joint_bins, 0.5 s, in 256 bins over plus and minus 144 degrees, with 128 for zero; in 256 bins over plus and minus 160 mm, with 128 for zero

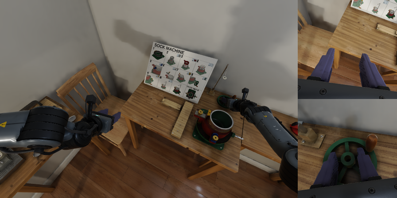R joints 72 32 -109 29 -11 8 -75, 798 -461 28, 77 1 -64, 2 -100 0, 39. L joints 118 55 -118 137 -56 -38 -27, 494 197 238, 73 -13 -67, -17 -98 0, 50. Torso joints 600. Base. Camera 234 8 715, 60 7 -80, 11 -99 0

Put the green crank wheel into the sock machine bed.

128 128 128 128 128 128 128 0 128 128 128 128 128 128 128 135 128 128 128 128
